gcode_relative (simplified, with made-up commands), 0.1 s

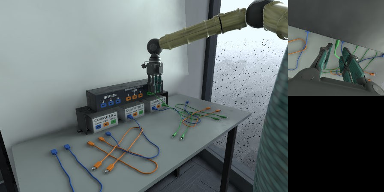R 867 -210 170, 1 0 -100, 13 -99 0, 32. Camera 79 353 430, 81 -50 -30, -53 -85 -2

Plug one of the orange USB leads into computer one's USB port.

G91 G1 X-6.1 Y-13.4 Z3.1 A0.2 B0.0 C-3.9 S31.6
